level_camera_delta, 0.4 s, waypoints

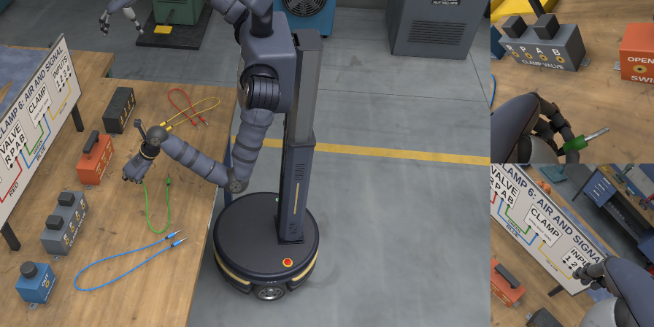R -403 838 1425, 0 100 0, -100 0 -8, 96, tips 15 -12 123, 21 106 124, 4 106 125, -13 107 122, -28 104 102. L -389 1277 1180, -4 96 28, 78 -15 61, 1, tips 17 -35 105, 19 -57 107, 6 -45 63, -10 -43 56, -22 -42 51. Base. Camera 1366, 0 72 70, 100 0 0

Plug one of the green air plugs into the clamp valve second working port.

R500500499 L473505436505454495499t503486493i503514492m500499499r500500500l501501501 B500500500
